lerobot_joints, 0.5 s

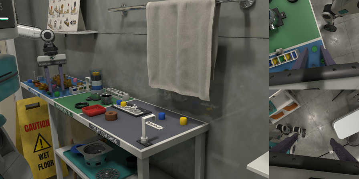R joints 30 119 -5 125 126 -97 28, 263 -390 313, 0 0 -100, 0 -100 0, 128. L joints 93 139 -111 126 88 -73 -77, 135 486 36, 9 -18 -98, -89 -45 0, 48. Torso joints 342. Base. Camera 514 -765 352, 0 97 -26, 100 -1 -4
{"right_j1.pos": 30.4, "right_j2.pos": 118.7, "right_j3.pos": -5.3, "right_j4.pos": 124.6, "right_j5.pos": 126.3, "right_j6.pos": -97.0, "right_j7.pos": 27.8, "right_grip.pos": 100, "left_j1.pos": 92.7, "left_j2.pos": 138.6, "left_j3.pos": -111.2, "left_j4.pos": 126.1, "left_j5.pos": 88.2, "left_j6.pos": -72.6, "left_j7.pos": -76.9, "left_grip.pos": 37, "t1.pos": 342.0, "forward.pos": 0.0, "left.pos": 0.0, "turn_left.pos": 0.0}

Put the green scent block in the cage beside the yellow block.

{"right_j1.pos": 30.2, "right_j2.pos": 118.9, "right_j3.pos": -4.9, "right_j4.pos": 124.3, "right_j5.pos": 126.6, "right_j6.pos": -97.2, "right_j7.pos": 27.7, "right_grip.pos": 100, "left_j1.pos": 89.7, "left_j2.pos": 137.2, "left_j3.pos": -112.6, "left_j4.pos": 125.7, "left_j5.pos": 88.1, "left_j6.pos": -68.4, "left_j7.pos": -76.6, "left_grip.pos": 15, "t1.pos": 339.7, "forward.pos": -0.1, "left.pos": 0.0, "turn_left.pos": 0.0}
